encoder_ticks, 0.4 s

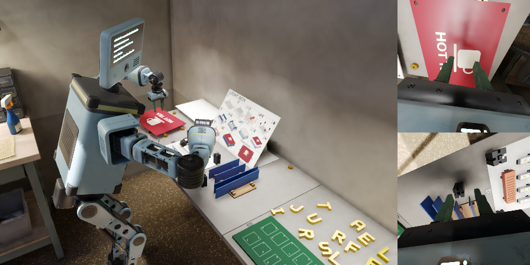R joints 109 73 -86 129 92 -93 62, 366 -327 973, -5 0 -100, 12 99 -1, 44. L joints 115 59 -89 116 -88 92 -33, 440 283 990, 0 0 -100, -100 0 0, 41. Torso joints 443. Base. Camera -250 -1293 1842, 46 73 -51, 85 -53 1
3292,2882,1069,3511,3096,992,2757,44,3353,2725,1032,3372,1049,3094,1669,41,443,0,0,2048

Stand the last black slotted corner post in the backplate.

3265,2910,1060,3502,3048,1030,2733,44,3353,2725,1032,3372,1049,3094,1669,41,443,0,0,2048
